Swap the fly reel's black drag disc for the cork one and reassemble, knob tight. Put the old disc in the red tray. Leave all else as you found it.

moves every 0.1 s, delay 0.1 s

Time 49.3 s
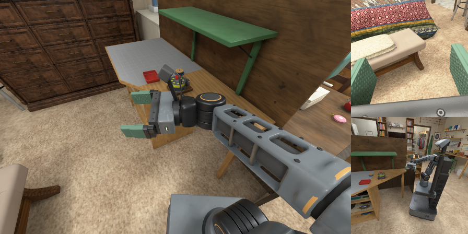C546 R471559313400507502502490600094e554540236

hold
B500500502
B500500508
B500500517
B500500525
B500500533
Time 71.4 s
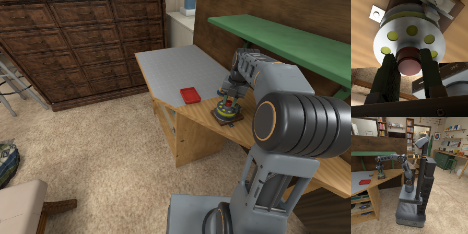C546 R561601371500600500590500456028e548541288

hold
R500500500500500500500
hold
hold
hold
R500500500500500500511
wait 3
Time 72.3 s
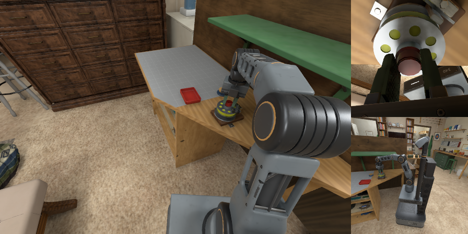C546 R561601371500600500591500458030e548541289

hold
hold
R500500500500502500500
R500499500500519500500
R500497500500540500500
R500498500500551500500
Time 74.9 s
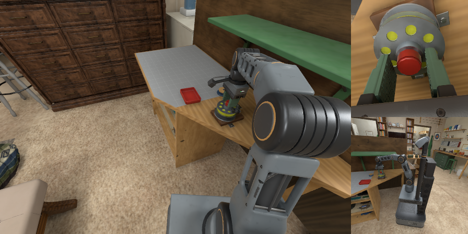C546 R561601371500600500500500600039e548541289

R500501500500554500500
R500501500500554500500
R500500500500554500500
R500500500500554499500
R500500500500553499500
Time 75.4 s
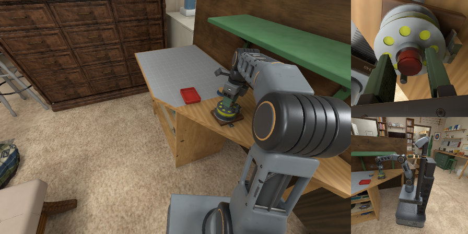C546 R561601371500600500585500553039e548541289

R500500500500537500500
hold
R500500500500503500500
R500500500500500500480
hold
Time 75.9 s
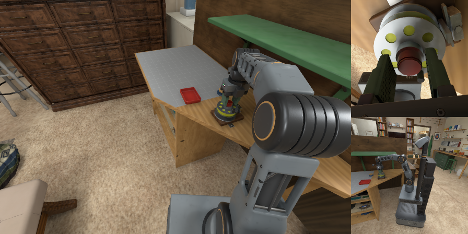C546 R561601371500600500599500512039e548541289

hold
hold
hold
hold
R500500500500499500500
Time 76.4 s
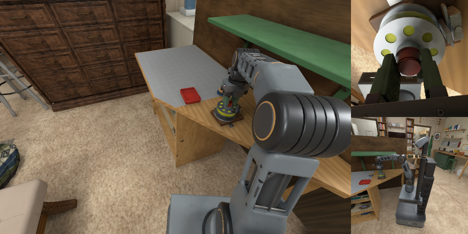C546 R561601371500600500599500513029e548541289

R500500500500482500500
R500500500500460500500
R500500500500448500500
R500499500500446500500
R500499500500445500500
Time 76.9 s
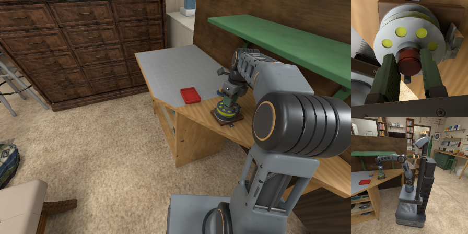C546 R561601371500600500568500573029e548541289

R500499500500446500500
R500499500500445500500
R500499500500445500500
R500499500500446500500
R500499500500446500500
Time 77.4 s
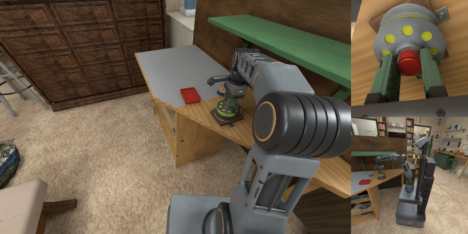C546 R561601371500600500473500596029e548541288

R500499500499445500500
R500499500499445500500
R500499500500446500500
R500498500500446500500
R500498500500446500500
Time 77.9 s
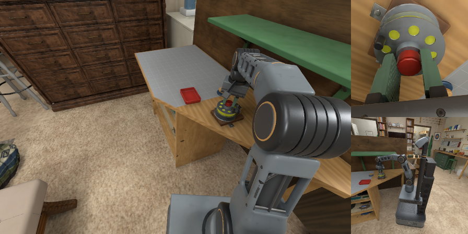C546 R561601371500600500404500528029e548541288

R500498500500445500500
R500498500500445500500
R500498500500446500500
R500498500500446500500
R500498500500445500500
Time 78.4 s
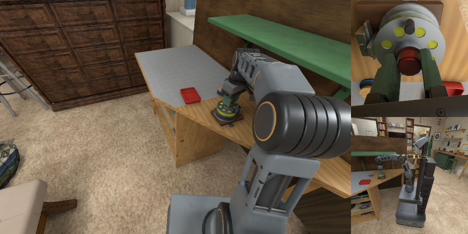C546 R561601371500600500426500433029e548541288

R500498500500445500500
R500498500500446500500
R500498500500446500500
R499497500500445500500
R499497500500445500500
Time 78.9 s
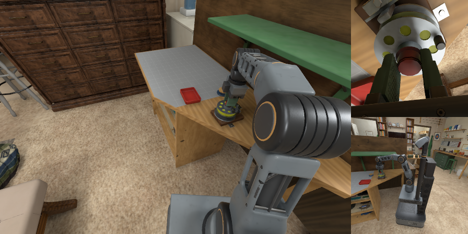C546 R561601371500600500519500402029e548541288

R499497500500445500500
R500497500500445500500
R500497500500447500500
R500497500500464500500
hold
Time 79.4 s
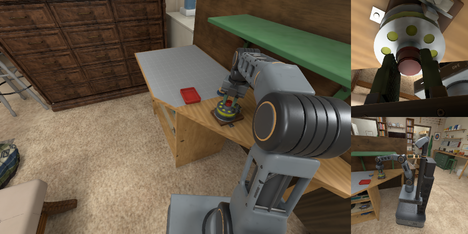C546 R561601371500600500589500455029e548541288

R500497500500497500500
hold
hold
R500500500
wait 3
R500500500500500500511
R500499500
R500498500
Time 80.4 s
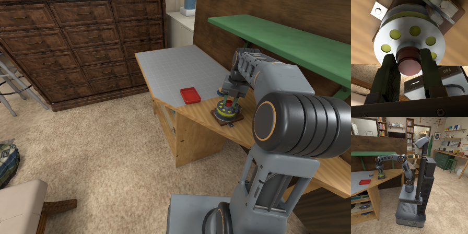C546 R561601371500600500591500458029e548541289

R500497500
hold
R500500499500513500500
R500501499500532500500
R500501500500543500500
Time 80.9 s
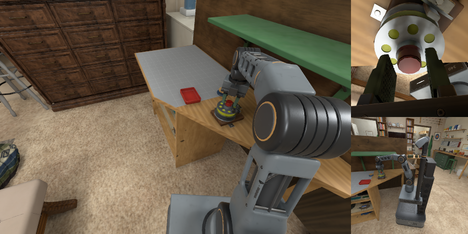C546 R561600371500600500579501439040e548541288

R500500500500547500500
R500500500500548500500
R500500500500547500500
R500501500500547500500
R500501500500547500500
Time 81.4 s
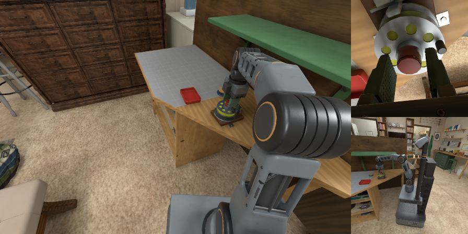C546 R561600371500600501511501401040e548541288

R500500500500547500500
R500500500500547500500
R500500500500548500500
R500500500500547500500
R500500500500547500500
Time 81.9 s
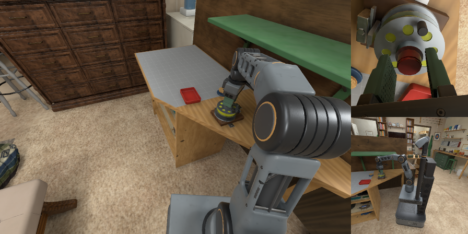C546 R561601371500600500424500435040e548541288

R500501500500547500500
R500501500500535500500
R500500500500516500500
hold
R500500500500500500480
